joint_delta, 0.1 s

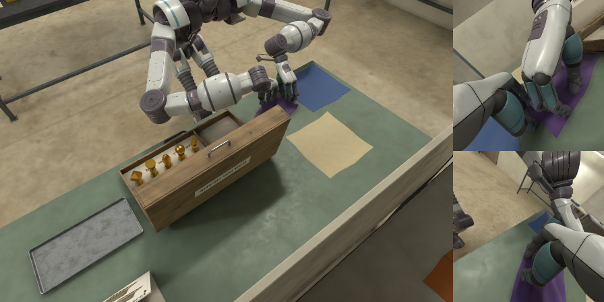R joints 110 40 -71 110 104 -72 -40, 627 -1 27, 1 1 -100, -28 96 0, 30, tips 21 33 153, 30 83 155, 6 83 155. L joints 101 51 -69 135 34 -85 70, 662 96 26, 20 -3 -98, -97 13 -20, 32, tips 21 -32 153, 30 -84 155, 6 -84 154. Torso joints 277. Base. Camera 1421 -769 1056, -51 33 -79, 58 81 -4

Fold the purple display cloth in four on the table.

R498484505480532458424500t500499500i500500500m500500500 L498500498500496502501502t500502500i500500500m500500500 B500500500
